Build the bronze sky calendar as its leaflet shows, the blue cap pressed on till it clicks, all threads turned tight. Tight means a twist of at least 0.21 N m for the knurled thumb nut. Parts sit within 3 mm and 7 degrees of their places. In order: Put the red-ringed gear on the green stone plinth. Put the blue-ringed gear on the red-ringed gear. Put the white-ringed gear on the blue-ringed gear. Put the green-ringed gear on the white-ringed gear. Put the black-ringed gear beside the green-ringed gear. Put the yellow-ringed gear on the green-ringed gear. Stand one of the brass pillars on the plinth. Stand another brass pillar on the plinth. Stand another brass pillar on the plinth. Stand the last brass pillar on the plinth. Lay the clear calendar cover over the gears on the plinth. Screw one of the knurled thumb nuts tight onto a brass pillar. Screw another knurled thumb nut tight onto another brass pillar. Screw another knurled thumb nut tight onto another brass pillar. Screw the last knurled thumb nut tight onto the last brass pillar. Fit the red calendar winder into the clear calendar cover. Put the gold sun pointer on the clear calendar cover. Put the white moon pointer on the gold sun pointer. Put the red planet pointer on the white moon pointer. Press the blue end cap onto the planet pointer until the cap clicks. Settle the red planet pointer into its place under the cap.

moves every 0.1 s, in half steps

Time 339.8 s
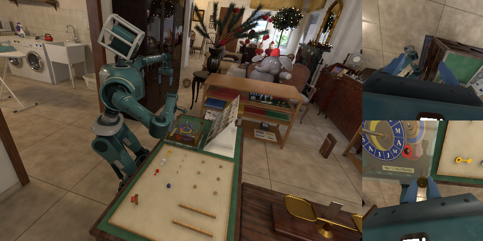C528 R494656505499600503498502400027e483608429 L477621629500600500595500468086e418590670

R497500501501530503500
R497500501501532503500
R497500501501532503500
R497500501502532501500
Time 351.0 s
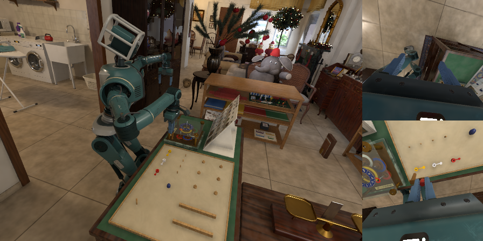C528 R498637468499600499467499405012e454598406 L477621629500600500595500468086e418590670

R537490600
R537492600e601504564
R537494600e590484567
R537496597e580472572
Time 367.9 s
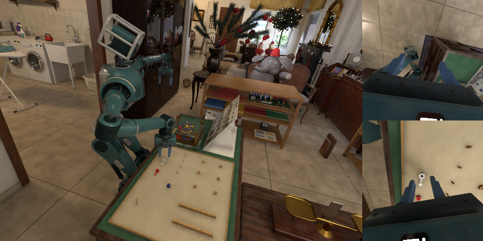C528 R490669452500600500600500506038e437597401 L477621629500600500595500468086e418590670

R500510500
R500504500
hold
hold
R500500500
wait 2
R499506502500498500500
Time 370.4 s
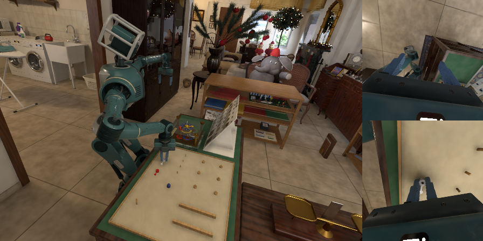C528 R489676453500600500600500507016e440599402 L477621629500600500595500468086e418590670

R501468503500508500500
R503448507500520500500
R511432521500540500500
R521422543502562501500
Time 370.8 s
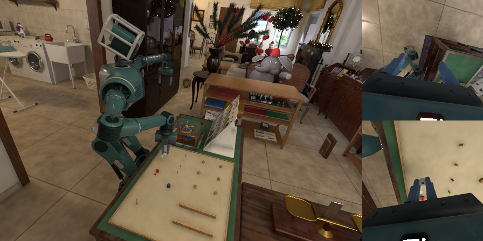C528 R491664457500600500599500484016e439597402 L477621629500600500595500468086e418590670

R530430563502576501500e570504517
R534446570500582500500
R538460572500586500500
R536472571502586501500
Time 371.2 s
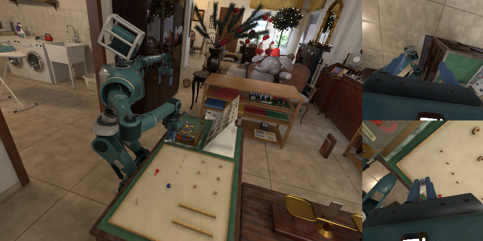C528 R499652472500600499570500429016e457599407 L477621629500600500595500468086e418590670

R536476571502586501500
R534478570500586500500
R536478571501586498500
R536478571503586499500
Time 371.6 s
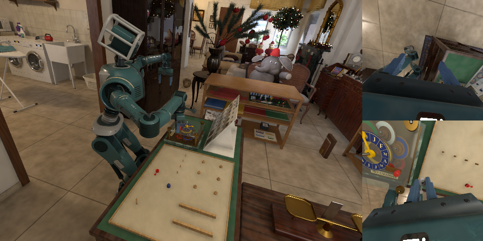C528 R505648486500600499521499402016e474601418 L477621629500600500595500468086e418590670

R535476573502588501500e563492557
R539476575502586501500
R540476581500584500500
R543476587500584500500
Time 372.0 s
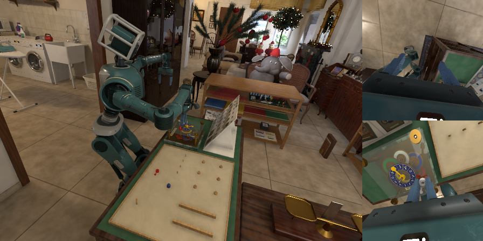C528 R515642505499600500450499414016e488599433 L477621629500600500595500468086e418590670

R542484584500574500500
R536500571502554501500
R525512548503534499500
R511518521501516498500
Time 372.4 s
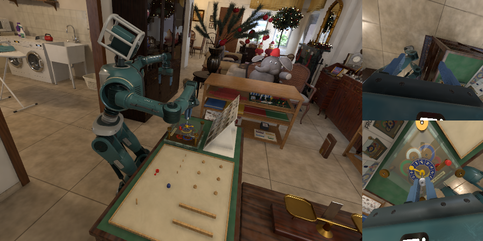C528 R522642519499600500422499437016e496599449 L477621629500600500595500468086e418590670

R502516504500506500500
R501510498
hold
R498502499
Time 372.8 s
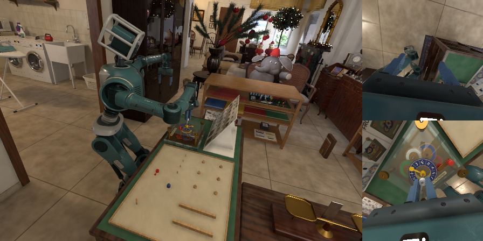C528 R522644519499600500422499438016e496600449 L477621629500600500595500468086e418590670

hold
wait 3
R500502500
R501508498500498500500
R499510497
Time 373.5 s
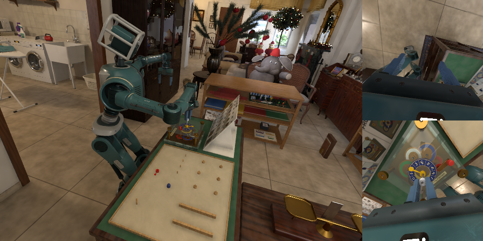C528 R522645519499600500422499437016e496600449 L477621629500600500595500468086e418590670

R499510497498498499500
R500510500
R501510503
R500510500
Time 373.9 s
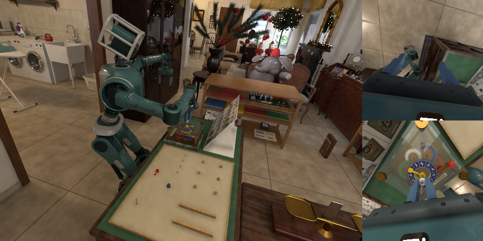C528 R522647518499600499423499437016e496601449 L477621629500600500595500468086e418590670

R500512500
R500512500
R500510500
R500508500
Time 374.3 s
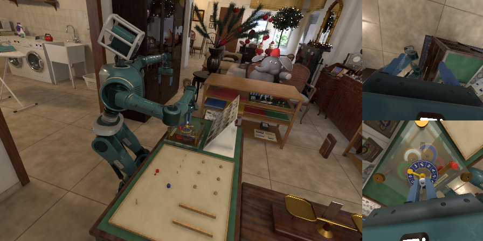C528 R522650518499600499423499437016e496603449 L477621629500600500595500468086e418590670

R500510500
R500510500
R500510500
R500510500
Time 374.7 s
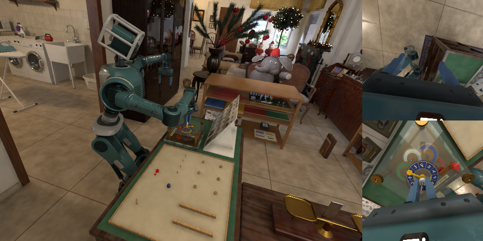C528 R522652518499600499423499437016e496604449 L477621629500600500595500468086e418590670

R500510500
R500510500
R500510500
R500508500
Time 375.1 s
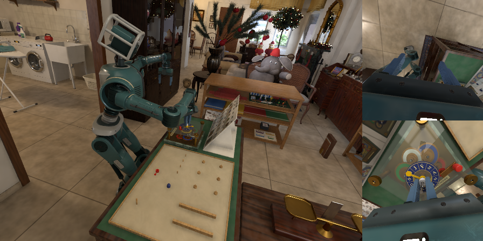C528 R522654518499600499423499437016e495605449 L477621629500600500595500468086e418590670

hold
hold
R500500500
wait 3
R500500500500500500522
hold
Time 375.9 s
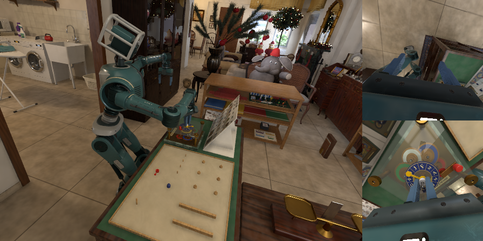C528 R522654518499600499423499437016e496605449 L477621629500600500595500468086e418590670

hold
hold
hold
hold
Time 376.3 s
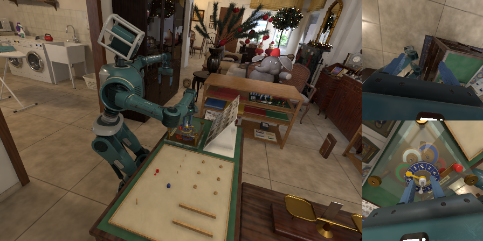C528 R522654518499600499423499437038e495605449 L477621629500600500595500468086e418590670

R500496500
R500488500
R499474497
R497452493500498500500
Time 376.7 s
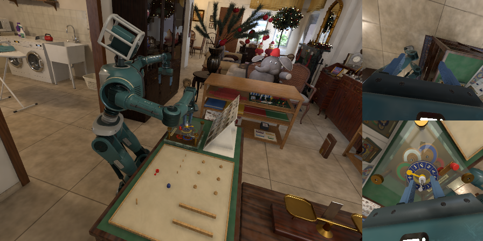C528 R521650518499600499423499437038e496603448 L477621629500600500595500468086e418590670

R491444480500492500500
R476460448500480500500
R464482424500470500500
R465498420500466500500
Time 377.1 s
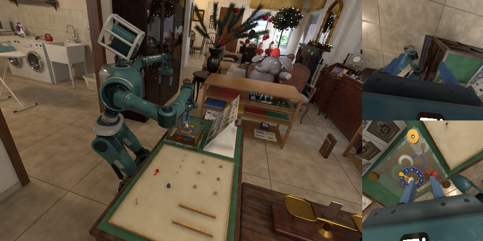C528 R516643506500600500435500424038e491600439 L477621629500600500595500468086e418590670

R467510428499464502500
R470514435499464502500
R472514438500464500500
R474514442500466500500
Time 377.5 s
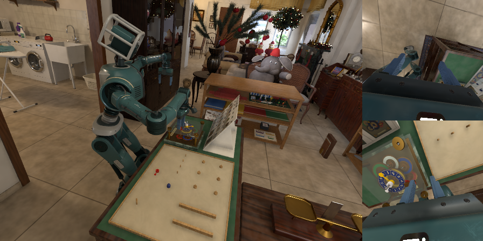C528 R509645491500600500458500409038e481601425 L477621629500600500595500468086e418590670

R474514442498466499500
R475512445498464499500
R474512447499464502500
R476512448499464502500
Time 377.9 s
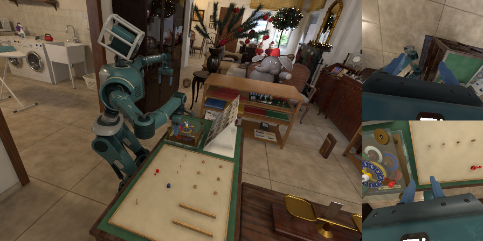C528 R504648479499600499484499401038e469601415 L477621629500600500595500468086e418590670

R477512449500466500500
R476512448500466500500
R476512448500464500500
R477512446500464500500
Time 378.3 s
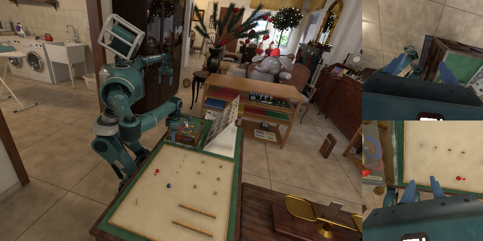C528 R499651467500600500511500401038e457599407 L477621629500600500595500468086e418590670

R477512446498464499500
R476512448498466499500
R475512445499464502500
R474512442499464502500
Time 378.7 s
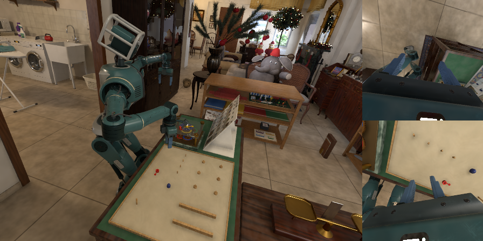C528 R493654455500600499537500407038e443597402 L477621629500600500595500468086e418590670

R474514439500464500500
R472516438500464500500
R470522437500466500500
R469528432500466500500
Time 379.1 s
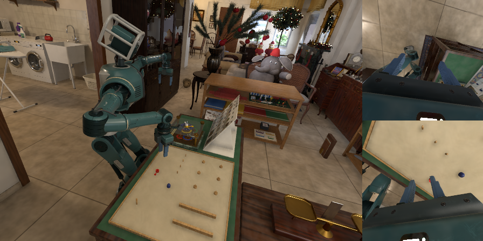C528 R487658441500600500560500420038e427592400 L477621629500600500595500468086e418590670

R470538435499466502500e445484502
R477550449497472501500e462492500
R486550466498480499500
R493536484500490500500
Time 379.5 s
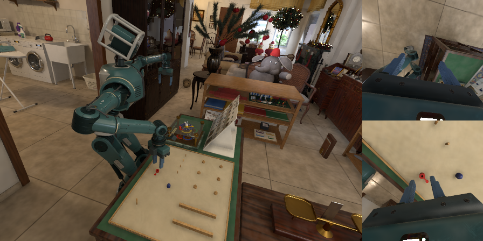C528 R482668431499600499574500433038e418589400 L477621629500600500595500468086e418590670

R499520497
R502510501
R500506500
hold
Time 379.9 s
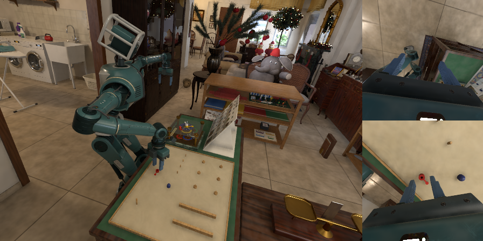C528 R482670431499600499574500433038e419590400 L477621629500600500595500468086e418590670

hold
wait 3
R499506502
R499514502501498498500
R499524502
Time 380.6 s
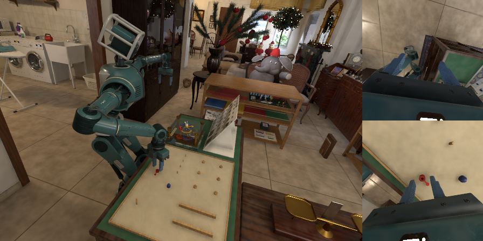C528 R482672431500600500575500434038e419590400 L477621629500600500595500468086e418590670

R499530502500498500500
R501524503
R499516502
R500508500
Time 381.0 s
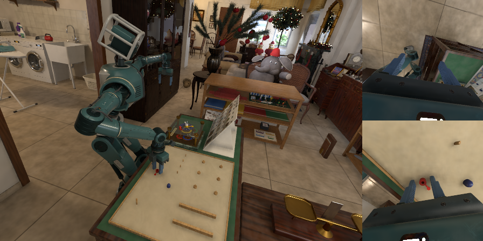C528 R482677432500600500575500434038e422590400 L477621629500600500595500468086e418590670

hold
R500500500
hold
R500500500500500500462
hold
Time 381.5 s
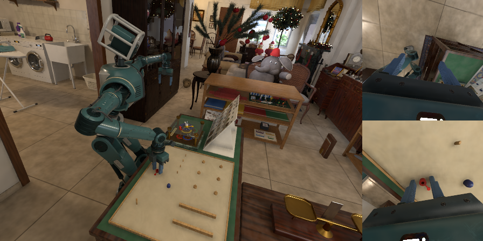C528 R482677432500600500575500434031e422590400 L477621629500600500595500468086e418590670

hold
hold
hold
hold
R500498500
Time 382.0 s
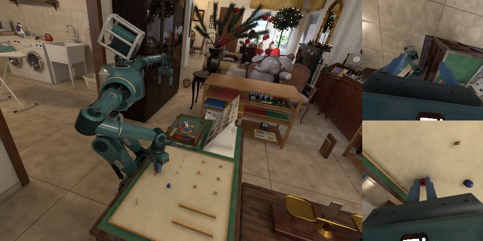C528 R482677432500600500575500434016e422590400 L477621629500600500595500468086e418590670

R500490500
R499478502
R506462513500504500500
R515452530500510500500
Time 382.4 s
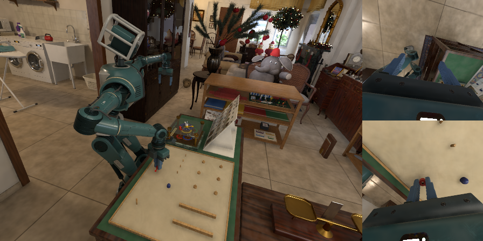C528 R483671434500600500574500432016e421590400 L477621629500600500595500468086e418590670

R523450554500516500500
R532452574500520500500
R540458585500526500500
R541466586502530501500
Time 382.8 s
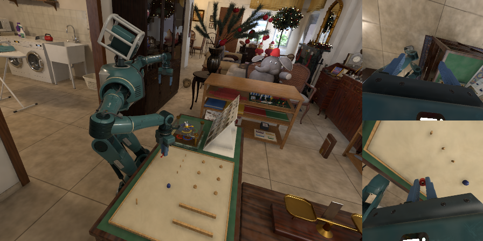C528 R491661450500600499561499421016e432594401 L477621629500600500595500468086e418590670

R541470586502532501500
R538470587500534500500
R540470585500534500500e598514532
R540472585500536500500
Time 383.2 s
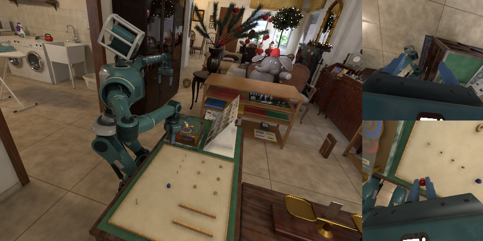C528 R499654469500600499539499408016e454599406 L477621629500600500595500468086e418590670

R538472584500536500500
R537472581500534500500
R539470582502534501500
R540470585502534501500
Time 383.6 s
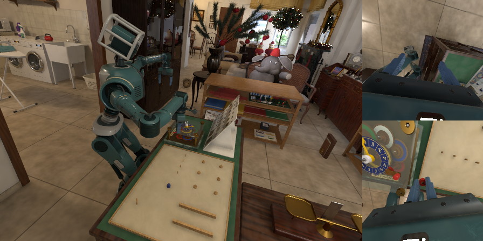C528 R507649485499600499516499401016e474601419 L477621629500600500595500468086e418590670

R540470588500534500500
R541470591500532500500
R540474588500528500500
R538478587501526498500
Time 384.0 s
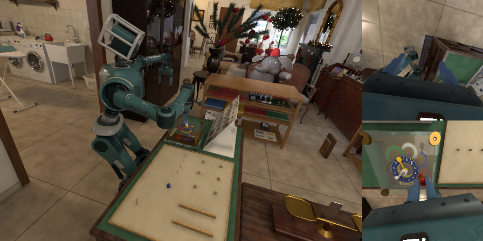C528 R517642508498600499490498401016e490600437 L477621629500600500595500468086e418590670

R536492576501520498500
R529504560500514500500
R516514535
R504516512501502498500
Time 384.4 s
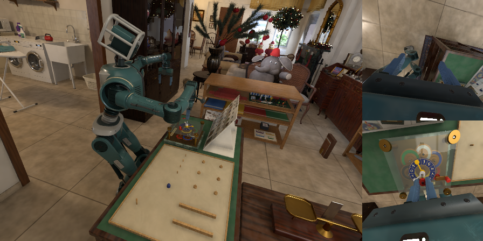C528 R522643519499600498481498402016e497599450 L477622629500600500595500468086e418590670

R500514500
R501508498
hold
R500500500
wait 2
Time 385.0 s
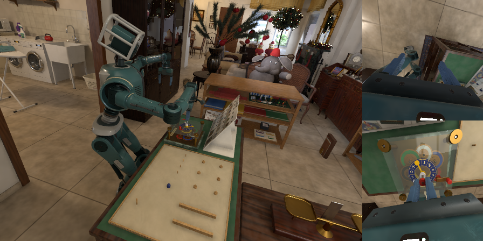C528 R522644519499600499481499402016e496600449 L477621629500600500595500468086e418590670

hold
R500490500500502500500
R500480500500506500500
R500484500500518500500e502482501
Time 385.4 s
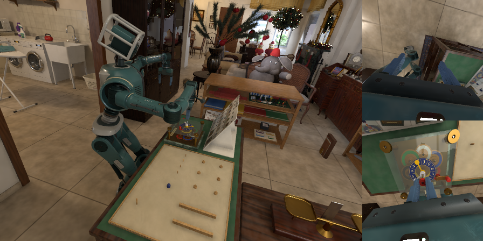C528 R522642519499600499477499403016e496599450 L477621629500600500595500468086e418590670

R500496500499526502500e502490504
R500506500500520500500
R500514500500512500500
R500514500
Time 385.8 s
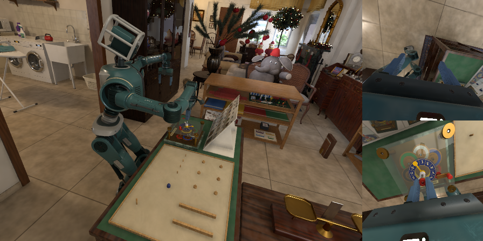C528 R522643519499600499464498407016e496599449 L477621629500600500595500468086e418591670

hold
R500504500
R500502500
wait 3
R500502500
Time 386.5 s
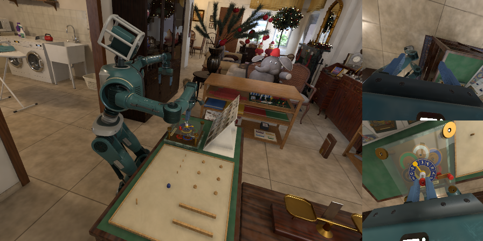C528 R522644519499600499464498407016e496599450 L477621629500600500595500468086e418590670

R501506498499498497500
R501510498
R501512498
R500510500
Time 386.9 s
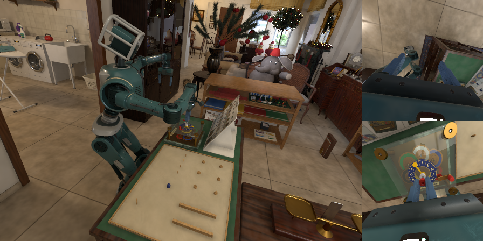C528 R522646518500600498465498406016e496600449 L477621629500600500595500468086e418591670

R500510500
R500510500
R500510500
R500508500
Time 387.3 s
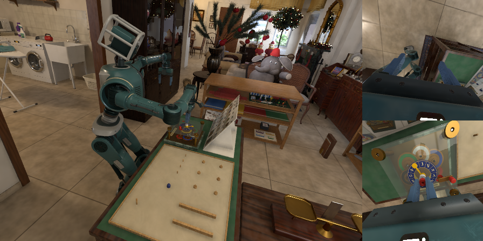C528 R522648518500600498465498406016e496601449 L477621629500600500595500468086e418591670

R500510500
R500510500
R501510498
R500510500
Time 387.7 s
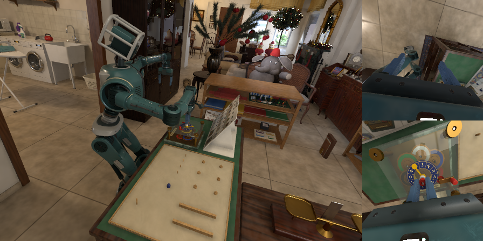C528 R522650518500600498465498406016e496602449 L477621629500600500595500468086e418591670

R500510500
R500510500
hold
hold
